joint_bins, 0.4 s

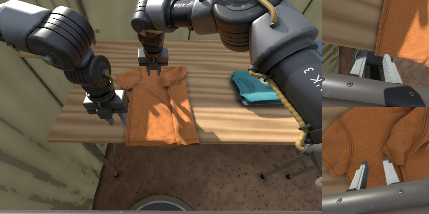R joints 107 -13 -120 58 -63 18 -18, 654 32 861, 27 2 -96, 5 -100 -1, 31. L joints 113 25 -106 132 -67 10 17, 396 142 870, 0 -9 -100, 0 -100 9, 34. Torso joints 603. Base. Head 0 52. Camera 125 0 1291, 61 0 -79, 0 -100 0

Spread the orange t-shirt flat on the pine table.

125 120 126 135 155 106 105 79 122 125 126 128 129 121 130 79 128 128 128 128 128 128
